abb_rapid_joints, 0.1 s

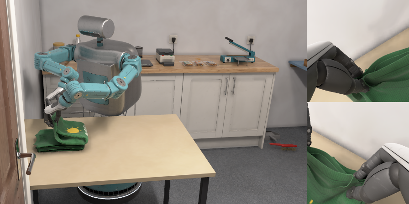R joints 103 -5 -94 79 52 -88 134, 579 103 138, 22 37 -90, 77 -63 -7, 3, tips 12 32 126, 20 49 125, 5 51 126. L joints 88 22 -47 42 83 -81 -30, 675 193 142, -18 -16 -97, -69 72 1, 1, tips 15 -38 126, 20 -54 126, 4 -54 126. Torso joints 229. Base. Camera 1765 1388 856, -81 -48 -35, -53 85 5
T_ROB_R: MoveAbsJ [102.6,-4.6,-93.6,79.4,51.8,-88.2,134.3], vmax, fine, tool0;
T_ROB_R: g_MoveTo 2.7;
T_ROB_R: Set_thumb [12.0,32.3,125.6];
T_ROB_R: Set_index [20.2,49.0,125.2];
T_ROB_R: Set_middle [4.6,50.9,125.8];
T_ROB_L: MoveAbsJ [87.9,22.0,-46.6,41.6,83.1,-80.5,-30.2], vmax, fine, tool0;
T_ROB_L: g_MoveTo 0.5;
T_ROB_L: Set_thumb [14.8,-38.4,126.1];
T_ROB_L: Set_index [20.2,-54.2,126.3];
T_ROB_L: Set_middle [4.3,-53.7,126.1];
Set_torso [229.0];
Set_base [0.0,0.0,0.0];

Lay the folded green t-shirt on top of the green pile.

T_ROB_R: MoveAbsJ [100.5,-4.1,-93.1,78.7,49.1,-88.0,133.7], vmax, fine, tool0;
T_ROB_R: g_MoveTo 0.0;
T_ROB_R: Set_thumb [17.3,57.6,116.9];
T_ROB_R: Set_index [19.5,35.9,119.9];
T_ROB_R: Set_middle [4.3,44.4,122.9];
T_ROB_L: MoveAbsJ [87.1,21.1,-46.5,40.7,82.7,-78.1,-31.5], vmax, fine, tool0;
T_ROB_L: g_MoveTo 0.0;
T_ROB_L: Set_thumb [17.5,-63.5,117.0];
T_ROB_L: Set_index [19.5,-39.7,120.3];
T_ROB_L: Set_middle [4.8,-46.3,122.5];
Set_base [0.1,0.0,0.0];
